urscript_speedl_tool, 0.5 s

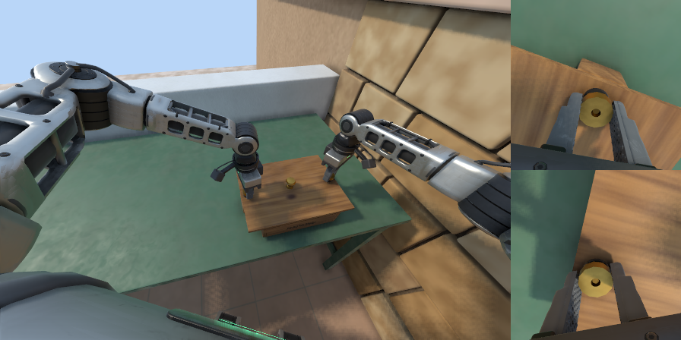R 261 455 385, 0 100 0, -76 0 -65, 31. L -25 455 318, 0 100 0, -36 0 93, 29. Base. Head 13 48. Camera 547, 0 74 67, 100 0 0

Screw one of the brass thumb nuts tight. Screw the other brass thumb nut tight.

speedl(in_tool([0.000, -0.001, 0.000, 0.01, -0.01, 0.00]), a=5) # right
rq_move(149) # right
speedl(in_tool([0.000, 0.000, 0.000, 0.00, 0.00, 0.00]), a=5) # left
rq_move(154) # left
set_base([0.000, 0.000, 0.000])
set_head([0.00, 0.00])
